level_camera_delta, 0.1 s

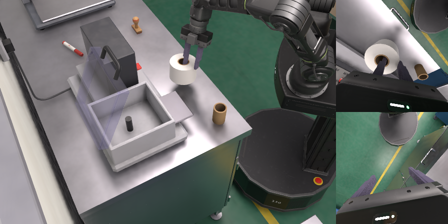R 256 915 1406, 0 100 0, -28 0 -96, 110. L 66 997 1025, -15 96 -25, 85 0 -52, 38. Camera 1133, -2 79 62, 100 2 0

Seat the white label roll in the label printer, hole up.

R500500500500500500500 L499495499500500501464
